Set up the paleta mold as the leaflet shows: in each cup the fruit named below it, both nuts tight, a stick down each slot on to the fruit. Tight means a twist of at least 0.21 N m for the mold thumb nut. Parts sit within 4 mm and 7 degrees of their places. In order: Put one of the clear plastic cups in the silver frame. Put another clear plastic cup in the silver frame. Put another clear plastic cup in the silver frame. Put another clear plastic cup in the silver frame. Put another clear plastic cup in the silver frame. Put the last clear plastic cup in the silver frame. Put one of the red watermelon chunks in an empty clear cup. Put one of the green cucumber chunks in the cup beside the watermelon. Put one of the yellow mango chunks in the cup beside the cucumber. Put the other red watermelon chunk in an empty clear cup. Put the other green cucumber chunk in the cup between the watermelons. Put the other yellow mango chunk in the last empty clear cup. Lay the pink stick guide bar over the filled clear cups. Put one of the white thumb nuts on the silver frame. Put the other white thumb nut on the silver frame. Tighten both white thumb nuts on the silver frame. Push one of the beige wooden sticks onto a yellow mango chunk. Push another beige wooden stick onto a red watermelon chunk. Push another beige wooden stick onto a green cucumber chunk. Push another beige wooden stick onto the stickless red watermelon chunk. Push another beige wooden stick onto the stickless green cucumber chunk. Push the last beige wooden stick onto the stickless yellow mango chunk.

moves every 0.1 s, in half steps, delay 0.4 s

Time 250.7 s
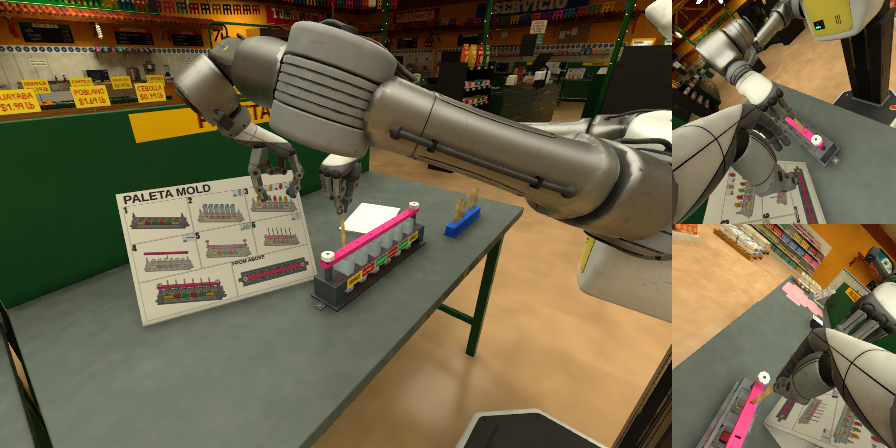C526 R502573422496600496429494430000t517544634i518557636m507548567r489547560e594545487 L469559411500600500414500449041t514478634i525421636m507420635r489457571e500505334

R504506500t500511496
Rt500511496
Rt500511496
Rt500511496
Rt500511496
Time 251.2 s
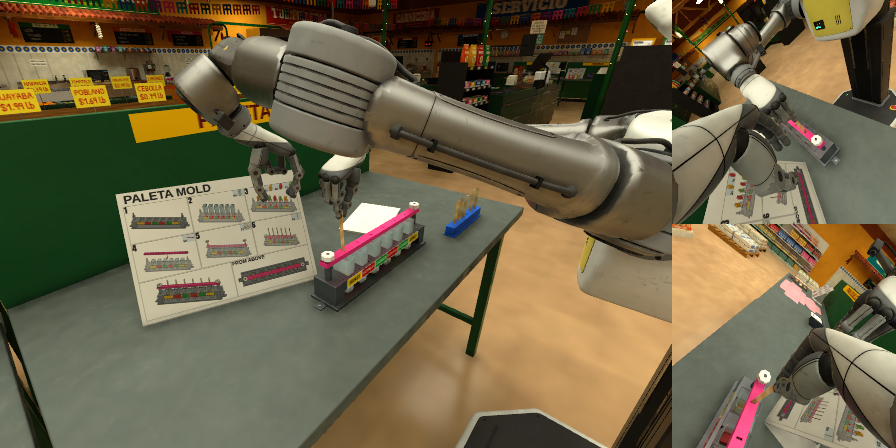C526 R502576422495600496428494431000t517544634i518557636m507548567r489547560e594547487 L469559411500600500414500449041t514478634i525421636m507420635r489457571e500505334

Rt500511496
R505504502498500501500t500511496
R505514502497500504500t500511496
R508526503497500504500t500511496
R511538504496500506500t500511496
R508544503496500506500t500511496
R505544502t500511496
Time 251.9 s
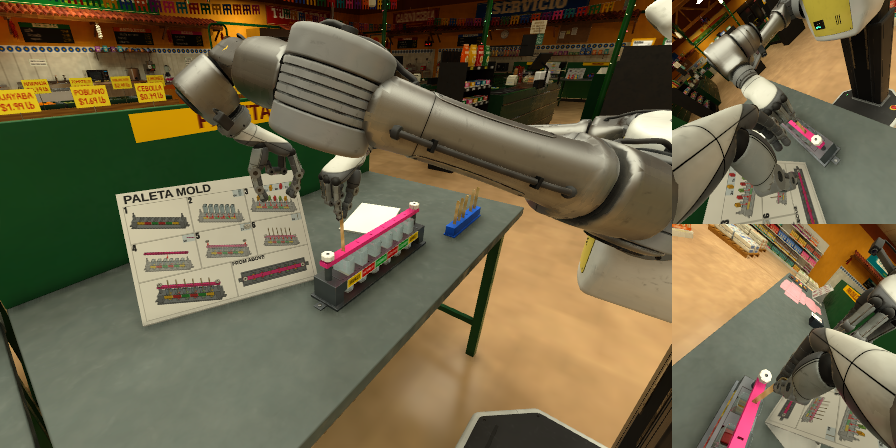C526 R502577422495600496428493431000t517544634i518557636m507548567r489547560e595548487 L469559411500600500414500449041t514478634i525421636m507420635r489457571e500505334

R504538500t500511496
R504528498t500511496
R504516498t500511496
Rt500511496
Rt500511496
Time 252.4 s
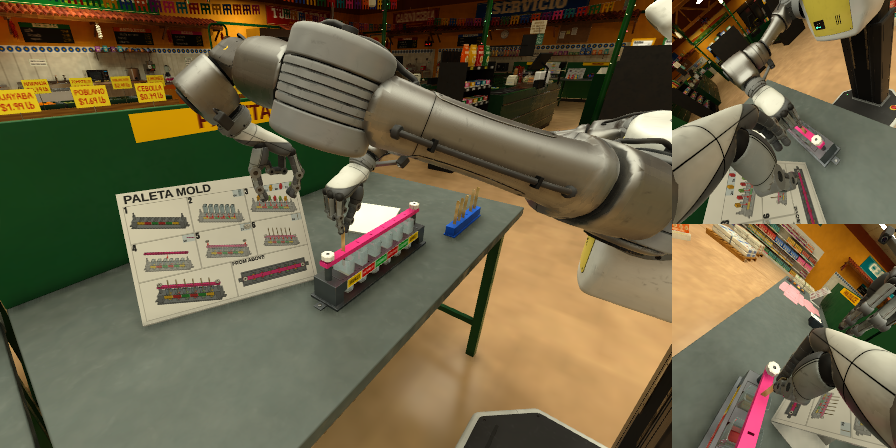C526 R503588423491599493428489431000t517543634i518557635m507548567r489547560e598557489 L469559411500600500414500449041t514478634i525421636m507420635r489457571e500505334

Rt500511497
Rt500511497
Rt500506498i501494498
R503496501t500500499i500500501
hold
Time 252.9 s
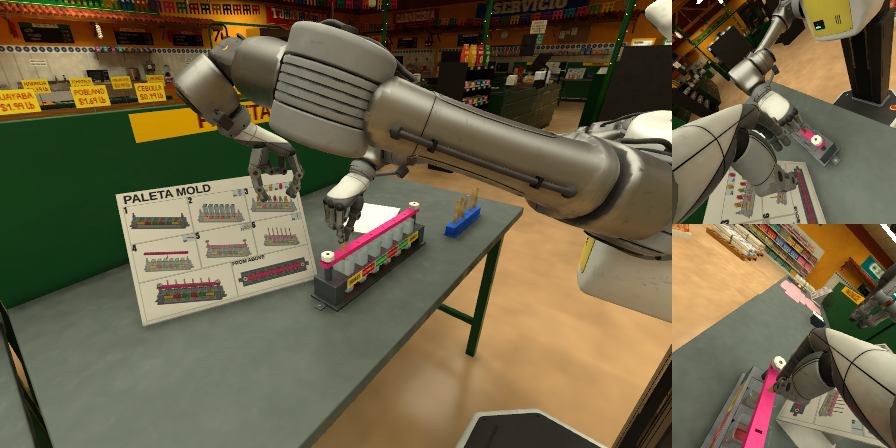C526 R503592423491599493428489431000t517543634i518557635m507548567r489547560e599560489 L469559411500600500414500449041t514478634i525421636m507420635r489457571e500505334

Rt500499500i500501500
R504496500t500499500
Rt500499500i500501499
R502496499t499495500i499505499m500500501
Rt499492500i499510500m500500502r500498505
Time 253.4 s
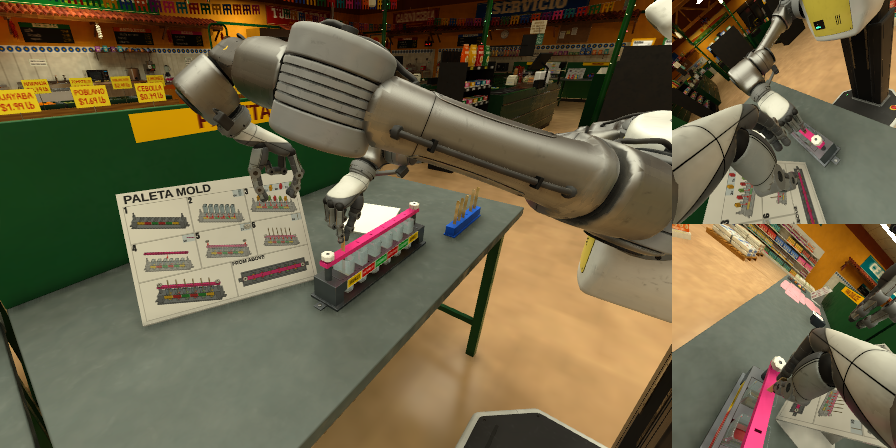C526 R503592423491599493428489431000t517542634i518558636m507548567r489547560e599560489 L469559411500600500414500449041t514478634i525421636m507420635r489457571e500505334

R503488501t499491500i499511500m500499507e499488503
R504474500m500499505r500499506
R508460503m500499508r500499506
R513448509m500500506r500499505
R533452526m500500506r500498504
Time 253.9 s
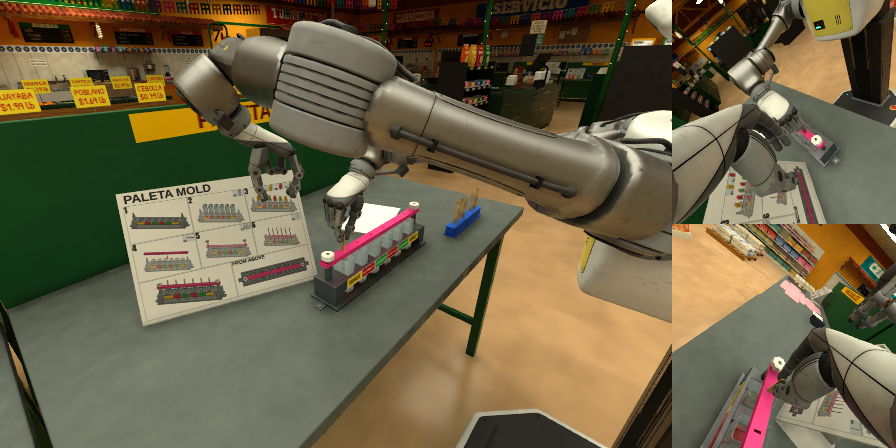C526 R503591423491599493428489431002t516537634i517562635m507548568r489547561e599559489 L469559411500600500414500449041t514478634i525421636m507420635r489457571e500505334

R558468549502500499500m500500502
R575486565501498497500m500500501
R584498569501498497500r500500501
R585506571501498497500
R584508569500498496500
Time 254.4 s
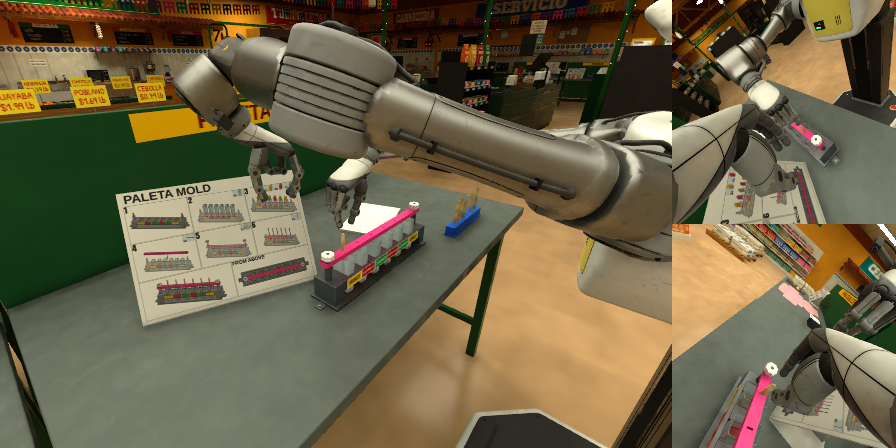C526 R506581425491599493428489431011t515531634i517570635m507547579r489544570e601553493 L469559411500600500414500449041t514478634i525421636m507420635r489457571e500505334

R584508568502498495500
R584508569
R584510572503498496500
R584510572e591494533
R584508569500498496500e593490529
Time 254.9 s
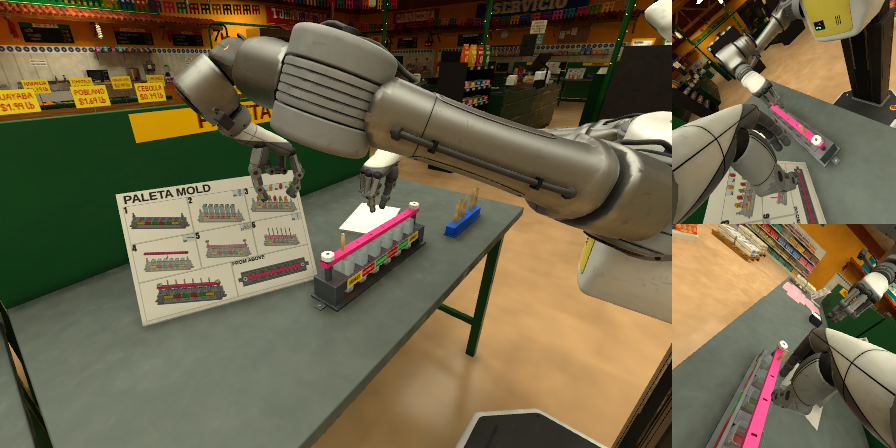C526 R528581444492600494429490431011t515531634i517570635m507547580r489543571e622555508 L469559411500600500414500449041t514478634i525421636m507420635r489457571e500505334

R584508569500498496500
R585510571502498495500
R585510571
R585508571501498497500
R584508572501498497500
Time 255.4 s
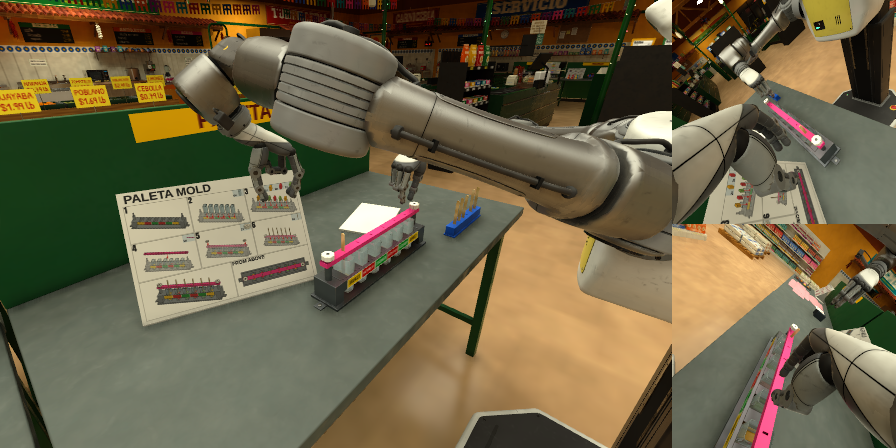C526 R550583463494600496429493429011t515531634i517570635m507547580r489543571e648554519 L469559411500600500414500449041t514478634i525421636m507420635r489457571e500506334

R584508569502498495500
R584510568502498495500
R583510570
R584508572501498497500e578470485
R585508571503498496500
